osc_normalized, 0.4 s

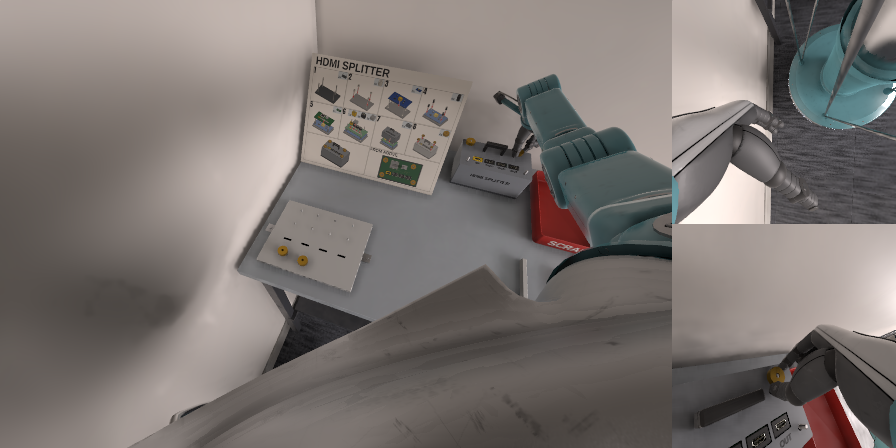R 397 -751 950, -1 0 -100, -9 -100 0, 8, tips 13 31 124, 16 63 125, 7 45 63. L -23 257 644, -71 0 -70, -70 3 71, 96, tips 15 12 123, 21 -106 124, 4 -106 125. Base. Head -26 57. Camera 93 -30 1481, 49 -23 -84, -43 -90 0

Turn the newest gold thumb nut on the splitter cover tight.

[-0.015, -0.006, -0.005, 0.001, 0.009, -0.004, 1.00, -0.028, -0.105, 0.044, -0.017, 0.097, 0.038, 0.000, 0.000, 0.000, 0.000, 0.000, 0.000, 0.000, 0.000, 0.000, -1.00, 0.000, 0.000, 0.000, 0.000, 0.000, 0.000, 0.000, 0.000, 0.000, 0.000, 0.000, 0.000, 0.000, 0.000]
